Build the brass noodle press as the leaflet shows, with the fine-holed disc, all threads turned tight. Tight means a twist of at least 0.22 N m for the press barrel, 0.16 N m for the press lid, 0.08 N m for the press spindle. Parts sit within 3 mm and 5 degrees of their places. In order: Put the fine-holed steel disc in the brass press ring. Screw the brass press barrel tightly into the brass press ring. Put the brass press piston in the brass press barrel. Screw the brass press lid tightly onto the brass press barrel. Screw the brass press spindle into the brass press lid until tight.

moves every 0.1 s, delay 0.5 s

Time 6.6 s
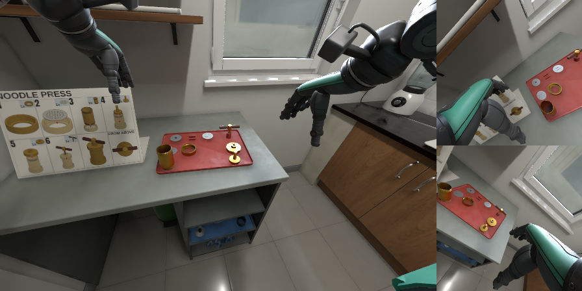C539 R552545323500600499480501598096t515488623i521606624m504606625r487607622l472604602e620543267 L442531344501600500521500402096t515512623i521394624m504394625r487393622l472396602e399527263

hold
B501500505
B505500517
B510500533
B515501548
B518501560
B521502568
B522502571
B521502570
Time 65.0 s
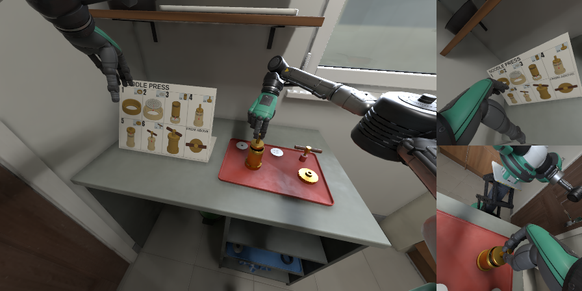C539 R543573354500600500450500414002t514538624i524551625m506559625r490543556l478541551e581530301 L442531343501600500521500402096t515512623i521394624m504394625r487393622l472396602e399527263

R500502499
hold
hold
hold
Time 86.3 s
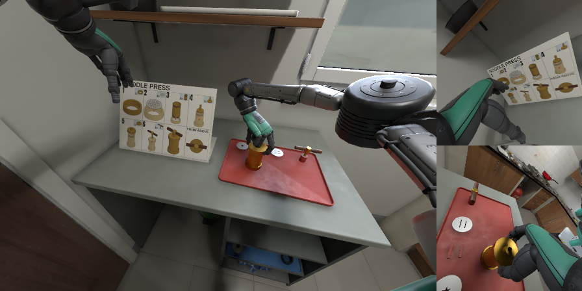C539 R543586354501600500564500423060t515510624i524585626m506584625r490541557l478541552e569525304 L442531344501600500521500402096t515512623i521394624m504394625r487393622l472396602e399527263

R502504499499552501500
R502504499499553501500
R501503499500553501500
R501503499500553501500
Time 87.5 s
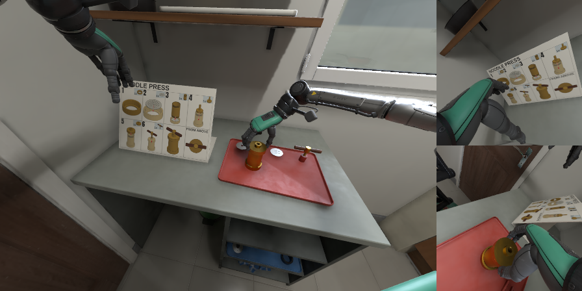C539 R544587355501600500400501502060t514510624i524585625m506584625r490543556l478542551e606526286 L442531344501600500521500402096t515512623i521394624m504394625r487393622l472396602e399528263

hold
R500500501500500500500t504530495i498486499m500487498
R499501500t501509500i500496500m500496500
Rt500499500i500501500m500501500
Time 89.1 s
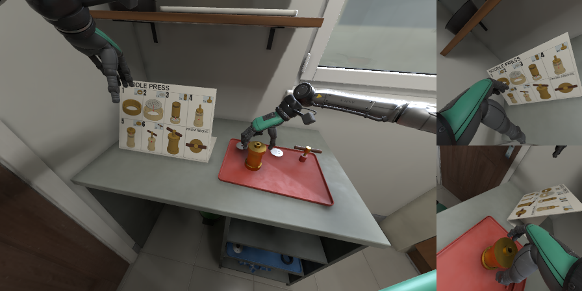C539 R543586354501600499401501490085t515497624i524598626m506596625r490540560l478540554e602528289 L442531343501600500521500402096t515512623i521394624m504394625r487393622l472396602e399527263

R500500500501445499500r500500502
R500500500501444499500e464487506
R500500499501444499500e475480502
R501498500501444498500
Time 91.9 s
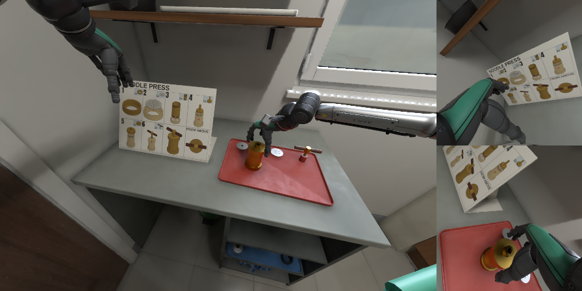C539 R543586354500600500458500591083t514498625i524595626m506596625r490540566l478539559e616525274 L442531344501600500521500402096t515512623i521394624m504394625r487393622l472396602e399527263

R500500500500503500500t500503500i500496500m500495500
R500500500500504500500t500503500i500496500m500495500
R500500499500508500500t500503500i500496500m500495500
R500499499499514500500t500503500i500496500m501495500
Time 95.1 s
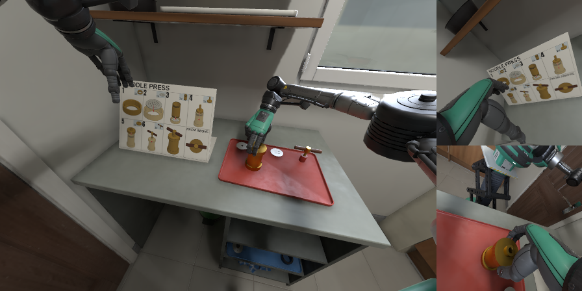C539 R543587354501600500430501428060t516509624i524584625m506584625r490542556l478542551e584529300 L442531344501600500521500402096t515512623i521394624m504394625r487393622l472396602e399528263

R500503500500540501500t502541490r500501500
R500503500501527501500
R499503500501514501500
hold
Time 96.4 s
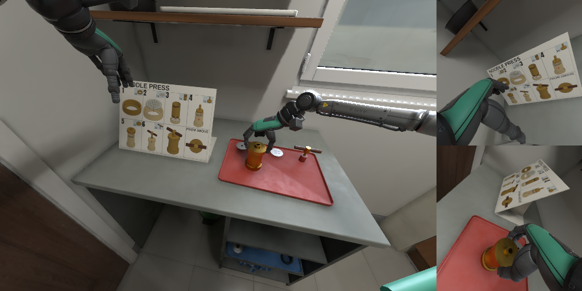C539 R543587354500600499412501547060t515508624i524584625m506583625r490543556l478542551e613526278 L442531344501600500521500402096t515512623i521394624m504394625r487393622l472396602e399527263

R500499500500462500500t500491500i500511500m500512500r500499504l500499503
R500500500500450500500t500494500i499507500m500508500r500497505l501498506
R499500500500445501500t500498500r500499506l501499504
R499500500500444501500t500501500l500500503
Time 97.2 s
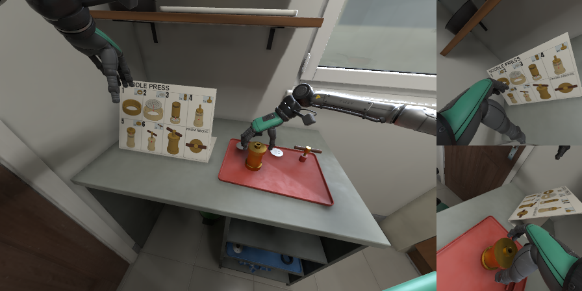C539 R544587354501600500400501497083t515497624i524596625m507595625r490541560l478540554e606528286 L442531344501600500521500402096t515512623i521394624m504394625r488393622l472396602e399527263

R500500500501444499500r500500501
R500499500501445499500e465484506
R501500499501445499500l501499501
R502498500501445499500e491480499
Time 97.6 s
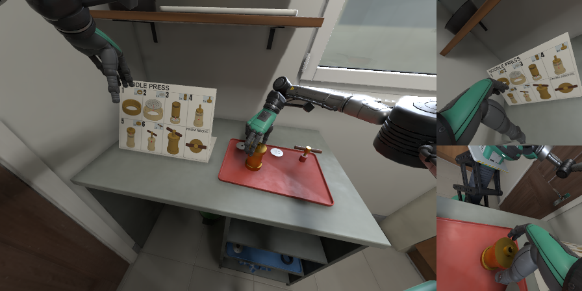C539 R543587354499600500434499425082t515498624i523595625m507595625r490541564l478540558e586530299 L442531343501600500521500402096t515512623i521394624m504394625r487393622l472396602e399527263

R501499500501444499500
R500499499501444499500
R500499499501445500500
R500498500501445500500e521479491
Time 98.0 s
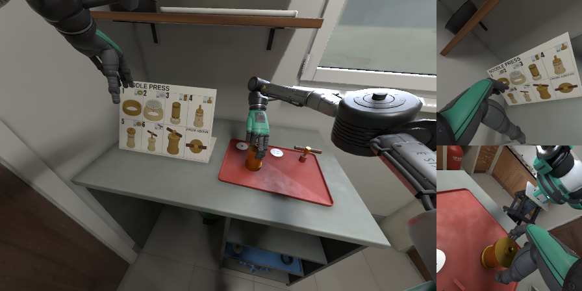C539 R543587354499600500508500400082t515498624i523595625m507595625r490540566l478540559e568528304 L442531344501600500521500402096t515512623i521394624m504394625r487393622l472396602e399528263

R501499500501445500500
R500499499501449500500
R500499499500460500500
R500499499500473500500e515493492
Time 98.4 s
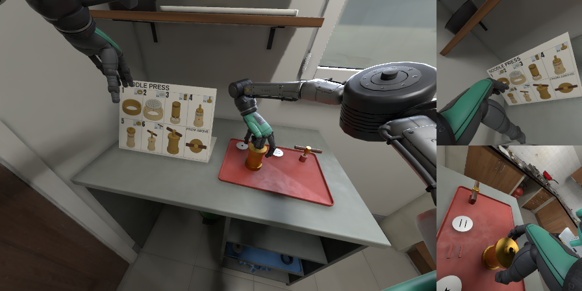C539 R543587354500600500578500437082t515498624i523595625m507595625r490540566l479539560e569520303 L442531343501600500521500402096t515512623i521394624m504394625r487393622l472396602e399527263

R500500499500487500500
hold
hold
R500499500
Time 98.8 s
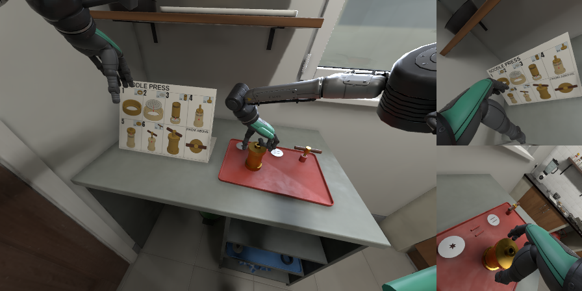C539 R543587354500600500599500511082t515498624i523595625m507595625r490540566l479539560e579513298 L442531344501600500521500402096t515512623i521394624m504394625r487393622l472396602e399528263

hold
hold
R500499500
hold
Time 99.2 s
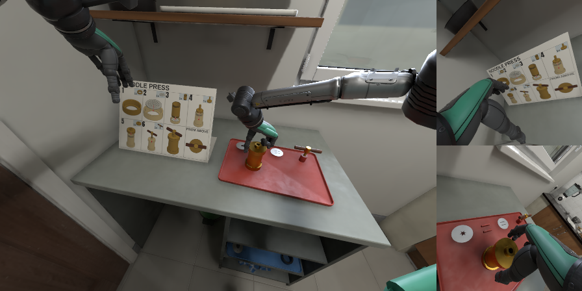C539 R543586354500600499593500536082t515498624i523595625m507595625r490540566l479539560e584510296 L442531344501600500521500402096t515512623i521394624m504394625r487393622l472396602e399527263

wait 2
Rt500505500i500495500m500496500
R501500500501502499500i500494500m500495500
R501500500501503499500t500505500i500494500m500495500
R501500500500504500500t500505500i500494500m500495500
R501500500500504500500t500505500i500494500m500495500
R501500500500503500500t500505500i500494500m500495500
R501500500500506500500t499500500i500495500m500495500
R500501500500512500500i501500500m500495500
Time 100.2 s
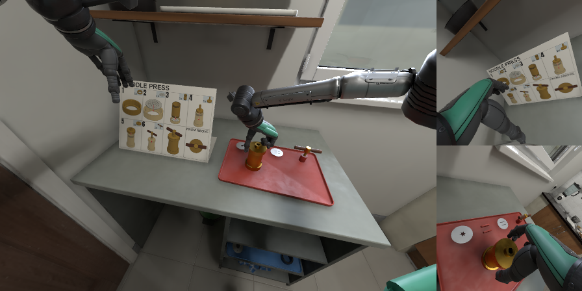C539 R543586354500600500594500534075t515502624i523591625m507592625r490540566l479539560e583510296 L442531344501600500521500402096t515512623i521394624m504394625r487393622l472396602e399527263

R500503500500521500500i500501500m500495500
R500505500500532500500t501513500i499494500m500495499r500500499l500500499
R499505500500540500500t503529497i499486499m499489497r500500497l500500498
R499505500499542501500t504543491i498480497m499482495l501500497
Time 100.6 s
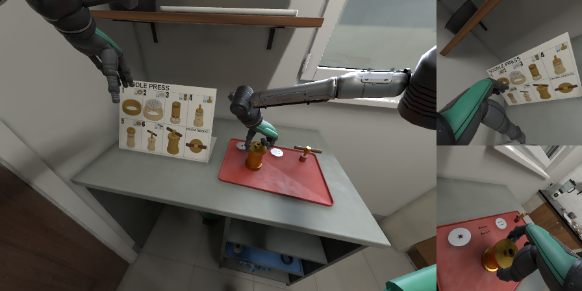C539 R544586354500600500596500529065t515506624i523585625m506586625r490540566l479539560e582511296 L442531344501600500521500402096t515512623i521394624m504394625r487393622l472396602e399527263

R499505500499540501500t505542491i498479497m499481495r500500497
R500504500499535500500t505542490i498477496m500479495r500500497l501501497
R500504500500526500500t505541491r500500497
R500504501500513500500r500500497l500500498
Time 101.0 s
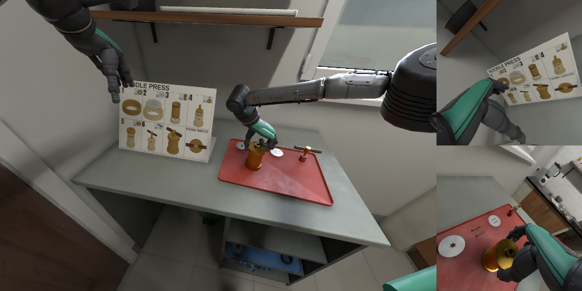C539 R544587354500600501600500500064t514505624i524584625m507583625r490540566l479539559e577513299 L442531344501600500521500402096t515512623i521394624m504394625r487393622l472396602e399527263

Rr500500497l500500498
hold
R500504501r500501497l500501498
R500505501500501500500
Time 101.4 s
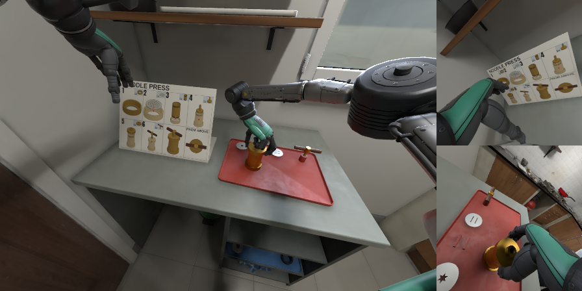C539 R544588354501600500584500445060t514508624i524583625m506583625r490540562l479539556e570520303 L442531344501600500521500402096t515512623i521394624m504394625r487393622l472396602e399528264

R500508501500503500500
R500509501500508501500r500501499l500501499
R500509501500518501500
R500508502499526501500
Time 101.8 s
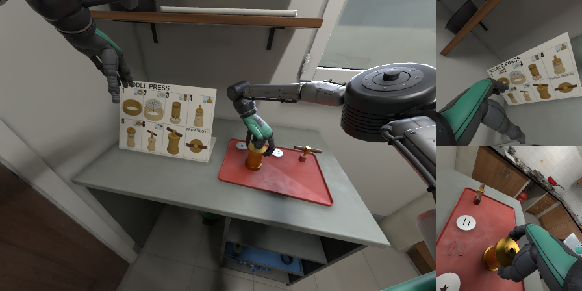C539 R544588354501600500577500436060t514508624i524583625m506583625r490540559l479540553e569521303 L442531344501600500521500402096t515512623i521394624m504394625r487393622l472396602e399528264

R500508502499529500500t503542490i498478497r499501499
R500508502500530500500
R500508502500530500500
R500508502500530501500
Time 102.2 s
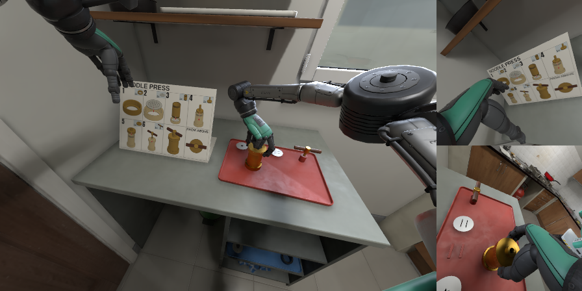C539 R544588354500600501570500429060t515508624i524583625m507583624r490541557l478541551e568522304 L442531344501600500521500402096t515512623i521394624m504394625r487393622l472396602e399528264

R500508502500529501500
R500508502500529501500
R501509502500530500500
R501509502500530500500
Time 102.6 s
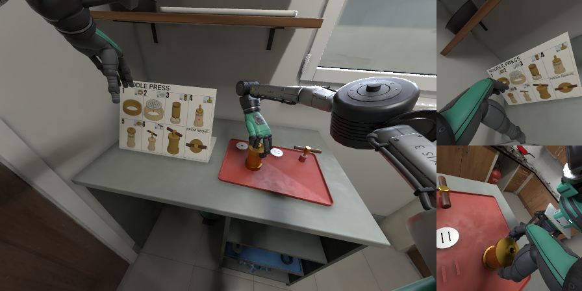C539 R544588354501600500535500406060t514508624i524583625m507583624r490542556l478541551e567526305 L442531344501600500521500402096t515512623i521394624m504394625r487393622l472396602e399528264

R501508502501530500500
R501508502501530500500
R501508503501530501500
R501508503500530501500
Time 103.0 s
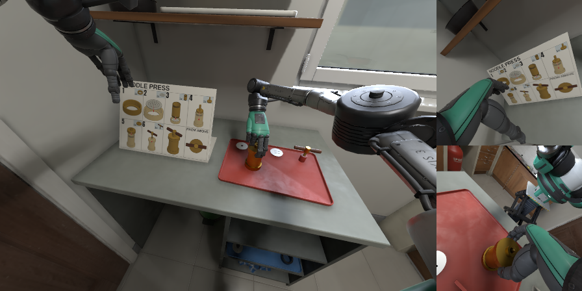C539 R543588354500600500492500400060t514508624i524583625m507583624r490542556l478541551e569529305 L442531344501600500521500402096t515512623i521394624m504394625r487393622l472396602e399528264

R501508502500530500500
R501508502501530500500
R501509502501530500500
R501509503500530500500
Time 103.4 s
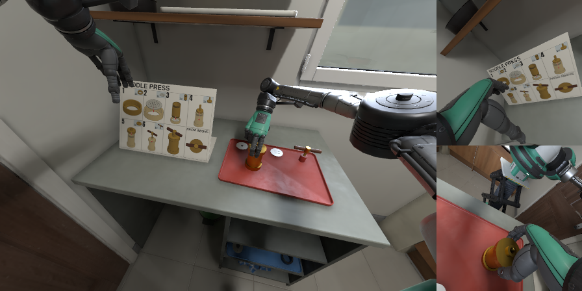C539 R543589354501600500451500413060t514508624i524583625m507583624r490542556l478541551e578529303 L442531344501600500521500402096t515512623i521394624m504394625r487393622l472396602e399528264

R501509502500530499500
R502509501500531499500
R502509501500531500500t507542491r500501500
R502510501500527500500
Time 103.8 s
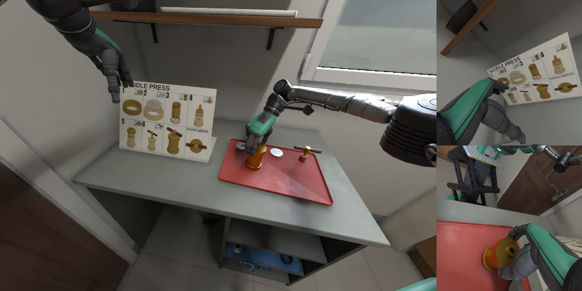C539 R543589354500600500419500441060t513508624i525583625m507583624r490542556l478541551e590529298 L442531344501600500521500402096t515512623i521394624m504394625r487393622l472396602e399528264

R502510500500520499500t510542491
R502510500500514499500
R502510500500511499500
R502510500500510500500
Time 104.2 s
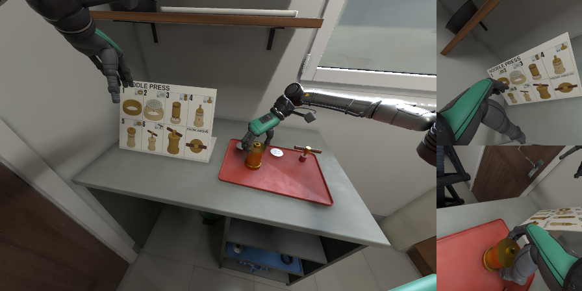C539 R543589355500600500402500481060t510508624i525582625m507583624r490542556l478541551e601528291 L442531344501600500521500402096t515512623i521394624m504394625r487393622l472396602e399528264

R502510501500510499500t509542490
R500501502500497500500
hold
R500502500500497500500
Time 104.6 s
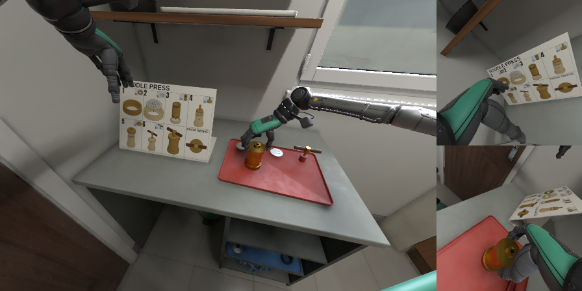C539 R543589355500600500400500508060t512508624i525582625m507583624r490543556l478541551e607527285 L442531344501600500521500402096t515512623i521394624m504394625r487393622l472396602e399528264

hold
hold
Rt503527497i498487499m499488498
R500501500t501505500i500498500m500498500
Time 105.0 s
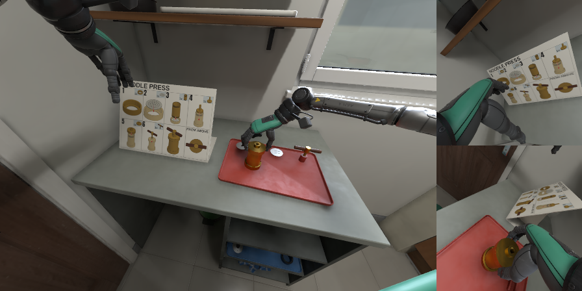C539 R543589355499600500401499511060t515507624i524583625m507582624r490543556l478541551e608527284 L442531344501600500521500402096t515512623i521394624m504394625r487393622l472396602e399527264

R500500499t500499500i500501500m500501500
R500499500t500499500i500501500m501501500
R501499500t501499500i500502500m500502500
R501497499t501498500i500502500m500502500
R500493499t500494500i500507500m500507500r500499502l500499501
R500489500t499491500i500512500m500512500r500497504l501497503
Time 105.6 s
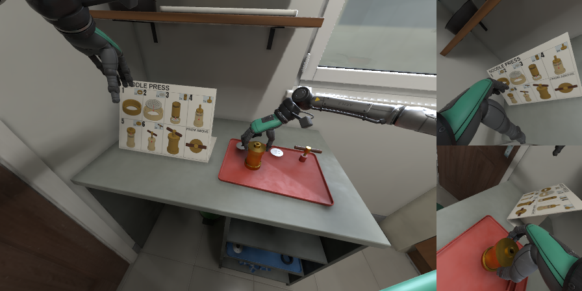C539 R543589355500600500401500511061t516507624i524583625m506583625r490543556l478541551e608527284 L442531344501600500521500402096t515512623i521394624m504394625r487393622l472396602e399527263

R500484500t499494500i500508500m500509500r500498506l501498505
R500481500500500499500t500498500m500504500r500499504
R500484499t500501500l500500502
R500489500r500500502l500500502
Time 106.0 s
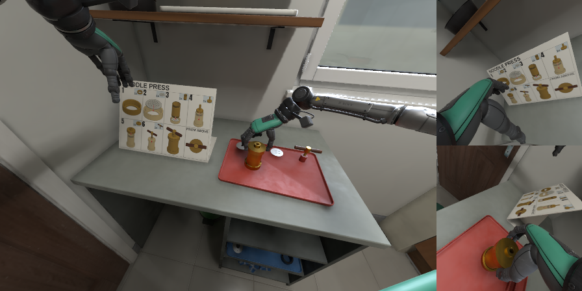C539 R543588354500600500401500511067t516504624i524586625m507586625r490543556l478541551e608527283 L442531343501600500521500402096t515512623i521394624m504394625r487393622l472396602e399527263

R500495500t500501500r500500502
Rt500501500r500500502
Rr500500502l501500502
Rr500500502
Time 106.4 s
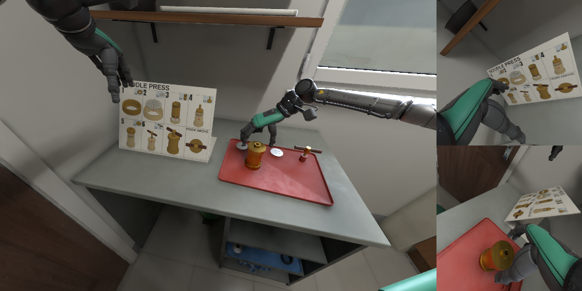C539 R543582355500600500401500511084t515497624i524596625m507596625r490541562l479539556e608525283 L442531343501600500521500402096t515512623i521394624m504394625r487393622l472396602e399527263

hold
Rl500500501
hold
hold
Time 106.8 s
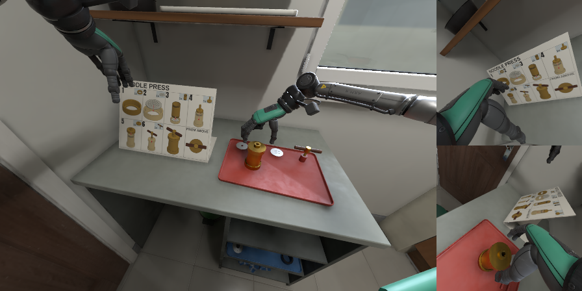C539 R543579355501600500401501511082t515498624i524595625m507596625r490541564l479539558e608524283 L442531344501600500521500402096t515512623i521394624m504394625r487393622l472396602e399527263

hold
R505496500500495500500t500506500i500494500m500494500
R510492501500488500500t500511500i500489500m500488500
R516493502500473500500t500512500i500488500m500488500
R520497503500460500500t500512500i500488500m500488500
R521499503500452500500t499500500i500499500m500499500
R520500503500449500500t500510499i499495499m500495499r500500499l500500499
R520501503500448499500t499500500i500497500m500498500r500500501l501500500
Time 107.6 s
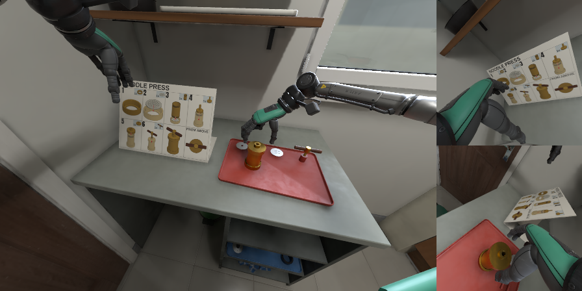C539 R544579355501600500400501509080t515500624i524594625m507594625r490541566l479539560e608524283 L442531344501600500521500402096t515512623i521394624m504394625r487393622l472396602e399527263

R519501502500450499500t500504500i500495500m500496500e453499523
R515501501500459499500t501507499i500496500m500497500r500499500e462493515
R511501501500469499500t502524496i499489499m499490498r500500497l500500498e469487509
R510501501500474499500t500502500i500499500m500499500r500499500l500501500e470482506
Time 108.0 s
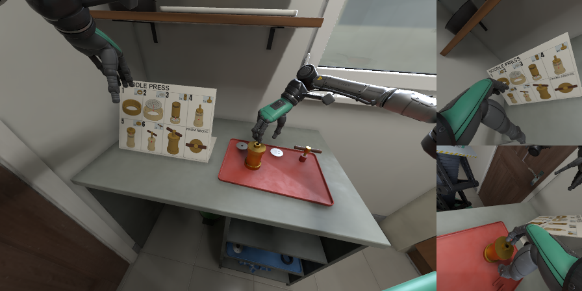C539 R551577356500600501409500459053t515512624i524580625m507581625r490541566l479539560e599525291 L442531344501600500521500402096t515512623i521394624m504394625r487393622l472396602e399527263

R511500501500474499500t499494501i500503500m500501501r500500501e472483505
R514500502501467499500l500500501e479486502
R518502502501457499500e493489499
R521502502500450500500t500498500e509491495
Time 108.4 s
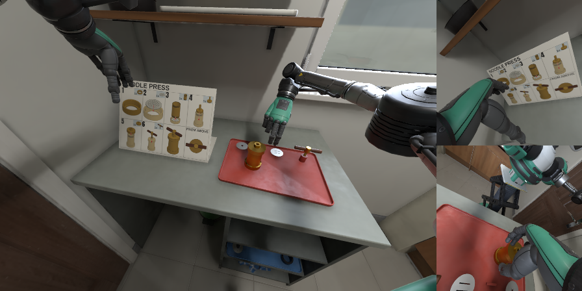C539 R559577357499600500456500410045t515517624i524576625m507578625r490540566l479539560e582525300 L442531344501600500521500402096t515512623i521394624m504394625r487393622l472396602e399527263

R522503502500448499500e522490492
R521502504501448499500e526485488
R520502504501448499500e533487484
R520501503501448500500e539488480
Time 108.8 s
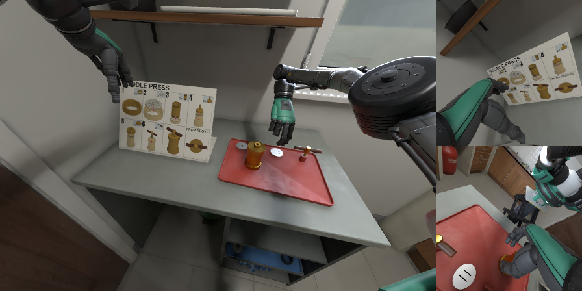C539 R564577357500600500497500400041t515520624i524576625m506576625r490540566l479539559e571519302 L442531344501600500521500402096t515512623i521394624m504394625r487393622l472396602e399527263

R520503502501448500500e545498478
R520501503501448500500e550506473
R521503503501449500500e552517470
R521503503501449500500e552525465
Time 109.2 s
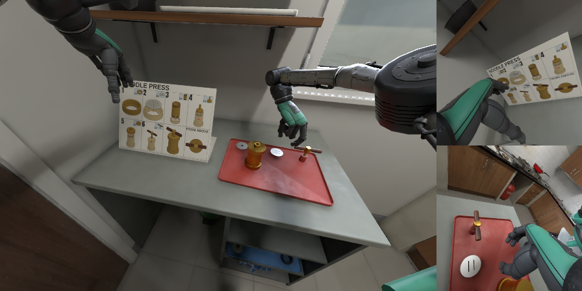C539 R573579358500600500565500424043t515518624i524577625m506576625r490540566l479539560e577514299 L442531344501600500521500402096t515512623i521394624m504394625r487393622l472396602e399528263

R521503503502449500500e549531461
R521504503502449500500
R521504503501449500500
R520505503501452500500
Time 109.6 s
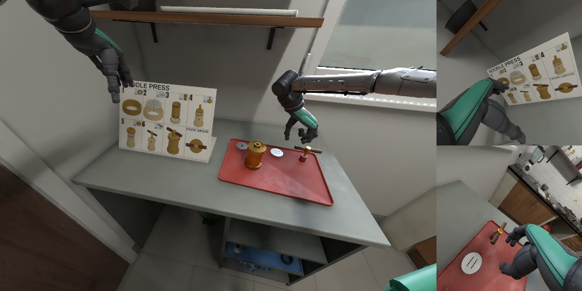C539 R581580360500600499599500490043t515518624i524577625m506576625r490540566l479539560e596512290 L442531344501600500521500402096t515512623i521394624m504394625r487393622l472396602e399527263

R520507503501457500500
R517509502501470500500
R513510501501484500500
R507507501501493500500
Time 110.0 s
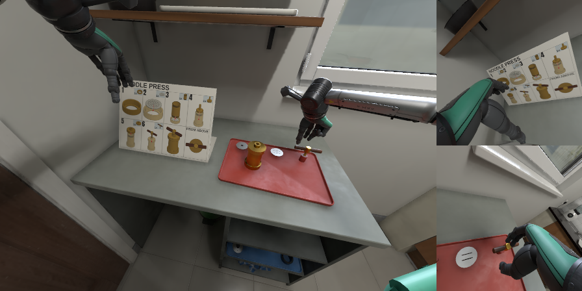C539 R590581361500600500580501560043t515518624i524577625m506576625r490540566l479539560e616523274 L442531343501600500521500402096t515512623i521394624m504394625r487393622l472396602e399527263

hold
hold
hold
hold
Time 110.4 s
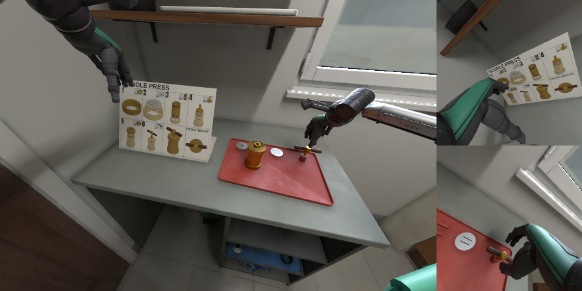C539 R597584362500600500531500595043t515518624i524577625m506576625r490540566l479539560e624532260 L442531343501600500521500402096t515512623i521394624m504394625r487393622l472396602e399527263

R500505500t500504500i500496500m500496500
R500510499499501501500t500505500m500495500
R501515499i500496500m500495500
R501516499t500504500i500496500m500495500
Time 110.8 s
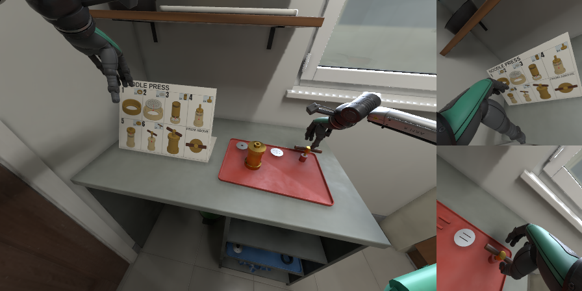C539 R599586362500600500525499597043t515518624i524577625m506576625r490540566l479539560e625533259 L442531343501600500521500402096t515512623i521394624m504394625r487393622l472396602e399527263

R501514499500501500500t500504500i500496500m500495500
R500508499i500496500m500495500
R500503500t500504500i500496500m500495500
Rt500504500i500496500m500495500
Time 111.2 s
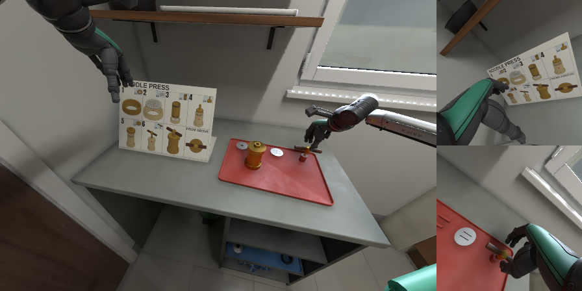C539 R599589362500600500526500597036t515521624i524573625m506572625r490540566l479539560e625533259 L442531343501600500521500402096t515512623i521394624m504394625r487393622l472396602e399527263

R500500500t500504500i500496500m500495500
Rt500504500i500496500m500495500
Rt500504500i500496500m500495500
Rt500499500i500496500m500500499
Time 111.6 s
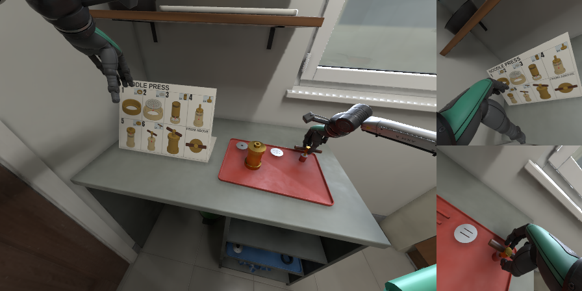C539 R599594362500600499527501596027t515525624i524568625m506566625r490540566l479539560e625534259 L442531343501600500521500402096t515512623i521394624m504394625r487393622l472396602e399527263

Ri500496500m500500499
Ri500496500
Ri500498500
Rt501511498i499497499m500496499r500500499l500500499
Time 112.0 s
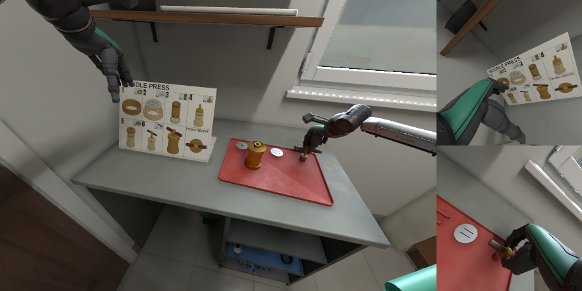C539 R599594362500600500527501596018t515529624i524563625m506561626r490540566l479539560e625534259 L442531343501600500521500402096t515512623i521394624m504394625r487393622l472396602e399527263

Rt502518495i499494497m499493497r500500497l501500497
Rt501515496
Rt501516495i499492497m500492496r500500497l501501497
Rt501518494i498491497m500491496r500500497l501500497
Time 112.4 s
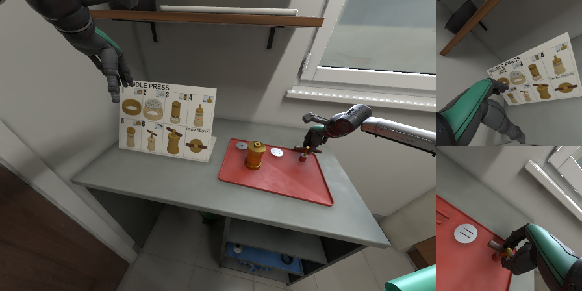C539 R599594362499600500527501596018t515528624i524560625m506561625r490540566l479539560e625534259 L442531343501600500521500402096t515512623i521394624m504394625r487393622l472396602e399527263

Rr500500497l500500498
Rr500500497l500500498
Rr500500497l500500498
hold
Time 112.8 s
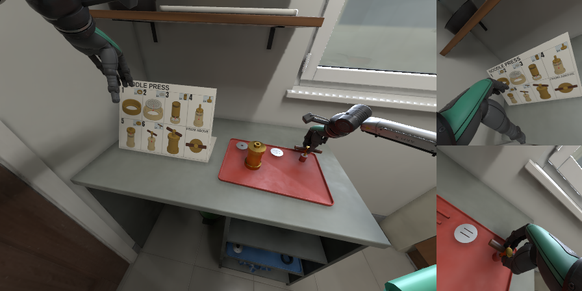C539 R599594362500600499527501596013t515531624i524559625m506560625r490540563l479539557e625534259 L442531343501600500521500402096t515512623i521394624m504394625r487393622l472396602e399527263

Rr500501498l500501498
hold
hold
R500491499r499501499l500501499
